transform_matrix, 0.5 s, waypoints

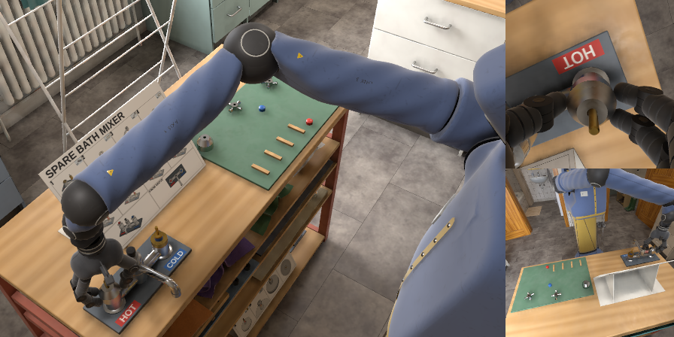R 777 313 84, 0 1 -100, 53 85 1, 46, tips 0 -35 176, 15 34 178, -15 33 178. Base. Camera 175 694 1192, 33 -58 -74, -88 -48 -1
matrix: -0.846 0.534 -0.001 0.777 0.534 0.846 0.013 0.313 0.008 0.010 -1.000 0.084; gripper: 0.046; thumb: 0.000 -0.035 0.176; index: 0.015 0.034 0.178; middle: -0.015 0.033 0.178
base: 0.000 0.000 0.000

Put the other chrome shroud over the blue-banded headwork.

matrix: -0.911 0.412 -0.002 0.777 0.412 0.911 0.015 0.283 0.007 0.013 -1.000 0.179; gripper: 0.058; thumb: 0.000 -0.040 0.177; index: 0.015 0.040 0.178; middle: -0.015 0.040 0.178
